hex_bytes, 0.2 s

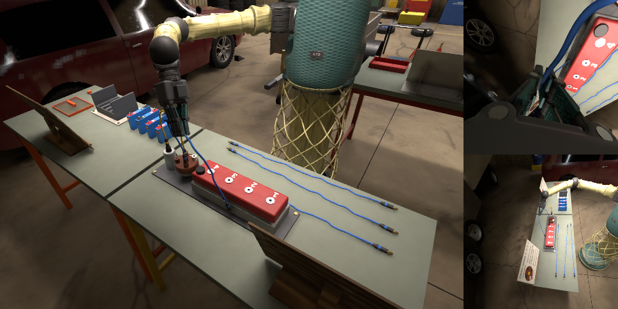R -173 436 664, 13 87 -47, 67 27 69, 5. Camera 815, -2 63 78, 100 4 0

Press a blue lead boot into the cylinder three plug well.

7768347C97C17627D5FF8
